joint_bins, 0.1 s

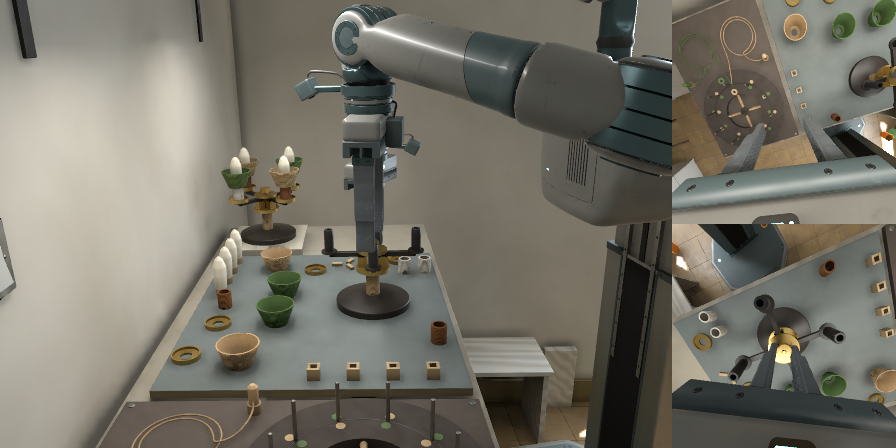R joints 115 17 -117 112 -74 64 127, 518 -34 157, 0 0 -100, 67 74 0, 25. L joints 105 49 -87 100 -78 102 -148, 595 301 294, 0 0 -100, -36 -93 0, 70. Torso joints 740. Base. Camera 760 1056 564, -15 -94 -31, -99 17 -3

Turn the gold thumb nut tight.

128 128 128 128 128 128 128 78 128 128 128 128 128 128 128 140 128 128 128 128
